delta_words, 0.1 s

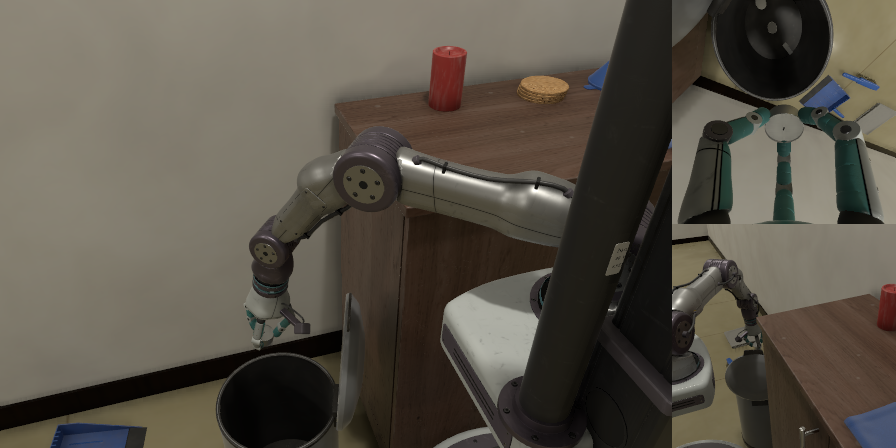R -145 756 705, -18 98 7, -95 -15 -28, 32, tips 0 -22 123, 20 11 123, -21 12 123. Camera 1297, -1 59 81, 100 2 0

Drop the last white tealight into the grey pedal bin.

R left 4 down 56 near 3 tipleft 1 close 14t500511496i485493493m516491493
